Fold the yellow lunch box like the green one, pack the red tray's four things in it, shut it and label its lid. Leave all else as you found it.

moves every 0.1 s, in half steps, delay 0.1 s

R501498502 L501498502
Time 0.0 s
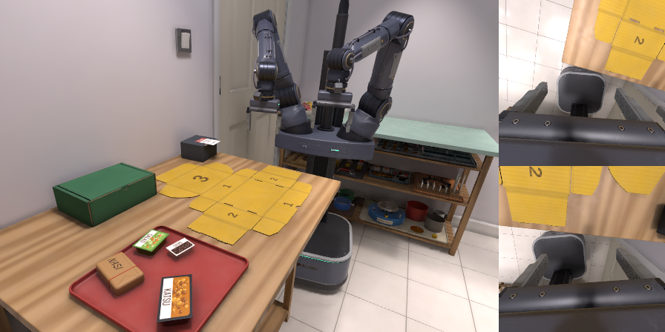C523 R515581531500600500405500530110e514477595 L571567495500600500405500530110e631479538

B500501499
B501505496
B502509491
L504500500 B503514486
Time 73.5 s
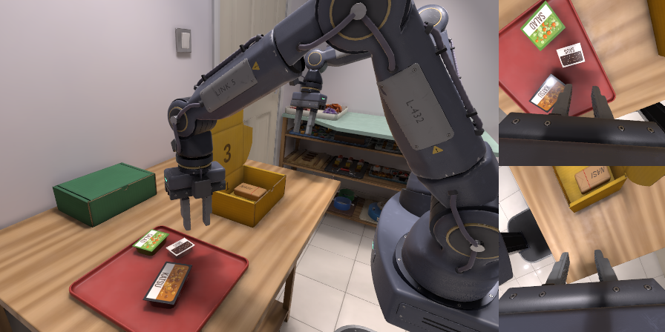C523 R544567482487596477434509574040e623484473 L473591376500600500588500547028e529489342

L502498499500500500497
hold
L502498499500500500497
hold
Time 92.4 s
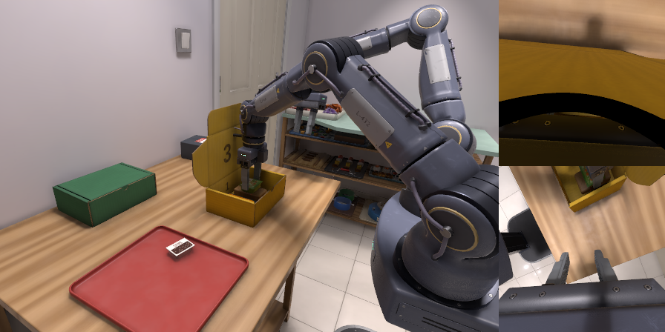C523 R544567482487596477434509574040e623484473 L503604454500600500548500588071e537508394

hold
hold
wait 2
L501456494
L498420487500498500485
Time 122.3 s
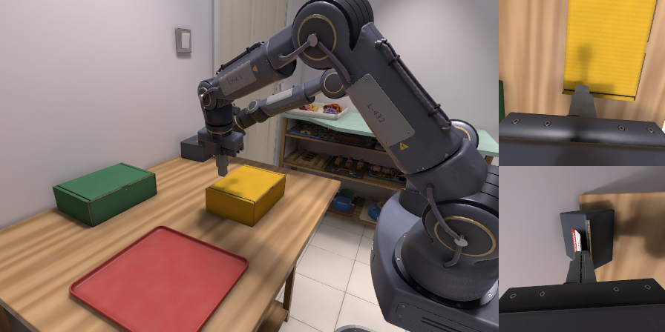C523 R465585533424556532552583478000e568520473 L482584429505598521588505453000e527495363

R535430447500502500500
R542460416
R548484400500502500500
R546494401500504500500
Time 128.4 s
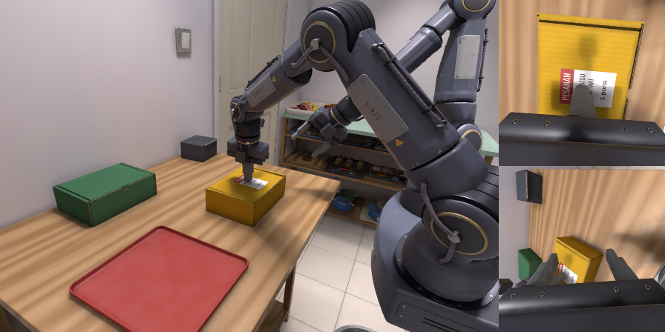C523 R544573467443576531579561494092e633473451 L500595444505598521588505452000e532496374

L533484481
L545500474
L530516483
L510520493
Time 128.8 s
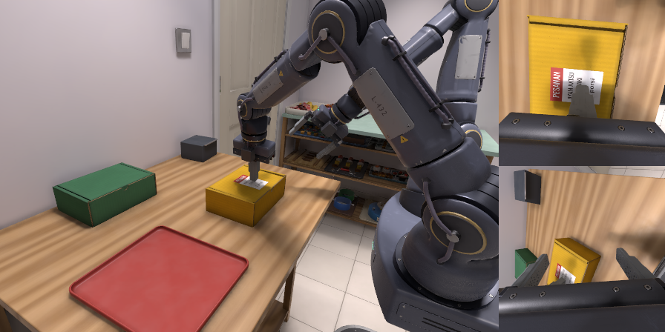C523 R544573467444577531580560495109e633473451 L507593440505598521588506452000e535492371

L500514497
hold
R502498499
hold
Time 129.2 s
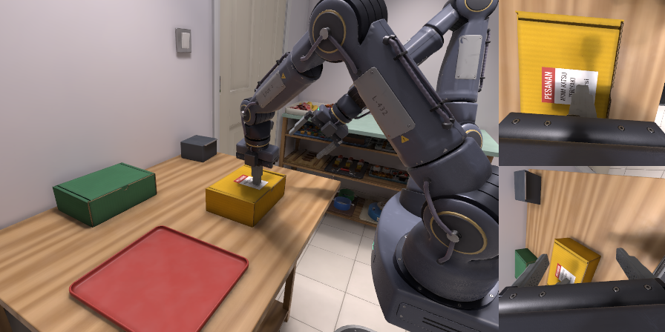C523 R544573467444577531580560495109e633473451 L507596440505598521588506452000e534493372

hold
L499464486500498500540
L499430468501494502540
L498426437504486505540
L498452410505482506540
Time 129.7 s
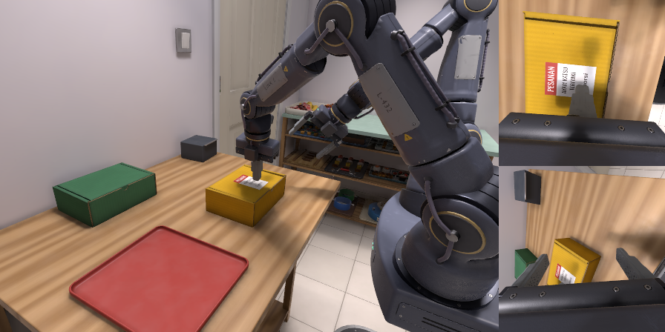C523 R544573467444577531580560495109e633473451 L506587436504597522589507455004e539486363

L494462398505478506540
L494466398505478506540
L494466395505478506540
L494464395506480508540
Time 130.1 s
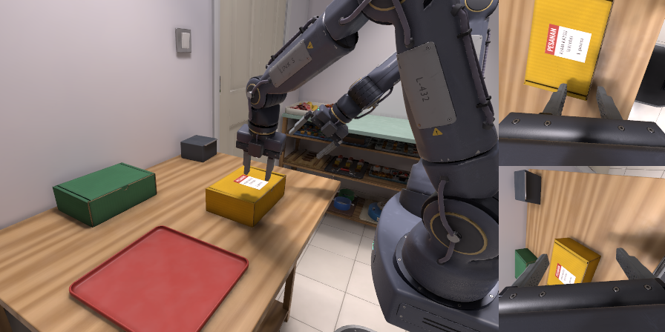C523 R544573467444577531580560495109e633473451 L505579415495597526594513470062e547478344

L494464398505480506540
L496468404505480506500
L498480440501486504500
L499492476
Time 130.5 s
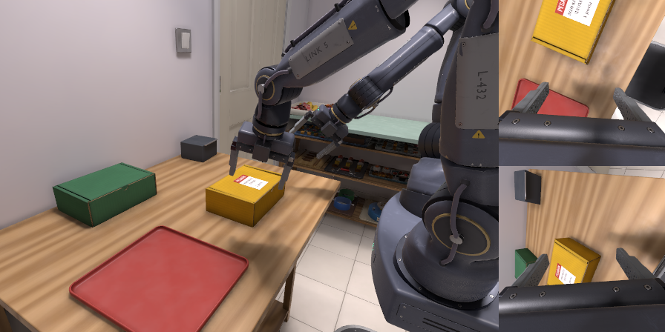C523 R544573467444577531580560495109e633473451 L504572394486595528597519484109e557475328

hold
hold
hold
hold
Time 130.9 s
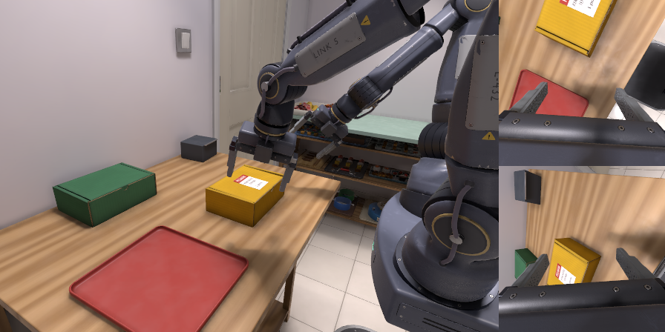C523 R544573467444577531580560495109e633473451 L503572393486595527597519485109e557475328

hold
hold
hold
hold
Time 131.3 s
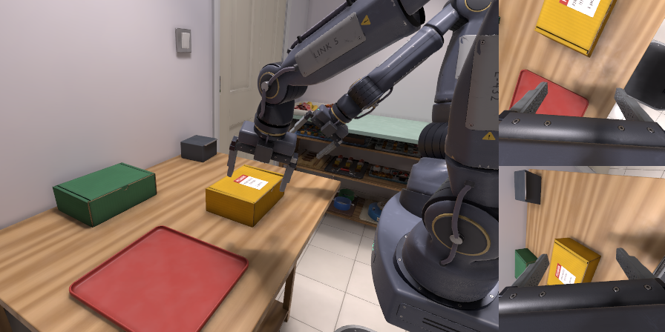C523 R544573467444577531580560495109e633473451 L503572393486595527597519485109e557475328

hold
hold
hold
hold
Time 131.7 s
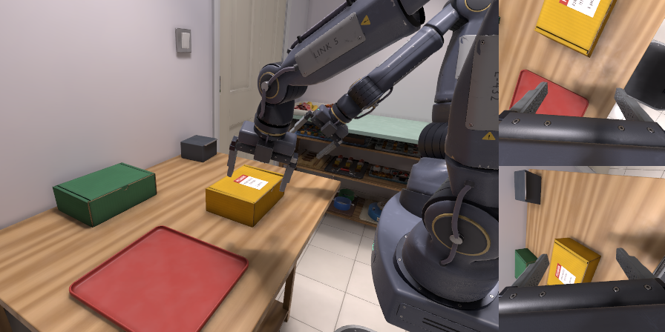C523 R544573467444577531580560495109e633473451 L503572393486595527597519485109e557475328

done
